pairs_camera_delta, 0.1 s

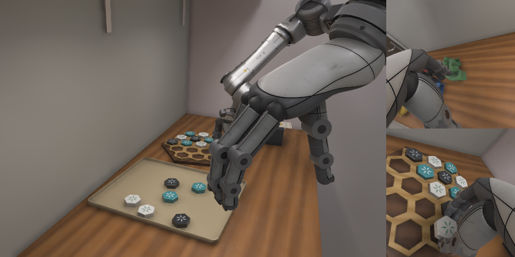R 109 60 1155, -5 93 36, -38 -35 86, 37, tips 14 24 134, 25 77 136, 7 77 135, -11 45 62. L 85 51 333, -4 93 36, 95 -8 31, 104, tips 9 10 133, 25 -112 135, 6 -113 135, -11 -113 131. Base. Camera 514, 4 -93 -36

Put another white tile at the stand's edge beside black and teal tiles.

R: position x=+0 y=+1 z=+0 rotation rx=+0.1 ry=+0.0 rz=-0.1 grip=-15 thumb thumb_x=-1 thumb_y=+8 thumb_z=-1 index index_x=+0 index_y=-4 index_z=-1 middle middle_x=+0 middle_y=-4 middle_z=-1 ring ring_x=+0 ring_y=-1 ring_z=+1 | L: position x=+0 y=+0 z=+0 | base forward=+0 left=+0 turn_left=+0.0
